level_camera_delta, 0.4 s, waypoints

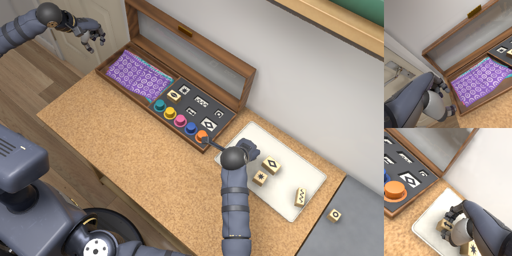R 180 1046 494, 0 100 0, 57 0 82, 17, tips 15 31 124, 24 62 126, 6 63 125, -10 40 59, -21 40 53. L -326 913 874, 7 100 -5, -64 0 -77, 19, tips 15 -23 124, 15 -70 126, 6 -43 74, -10 -41 66, -21 -39 60. Base. Camera 1081, 2 86 51, 100 -2 0

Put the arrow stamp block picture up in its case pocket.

R500477500500500500485t501518495i498490496m499491496r499502497l500501499 L500500500500500500499t500499500i500500500m500500500r500500500l500500500 B500500500
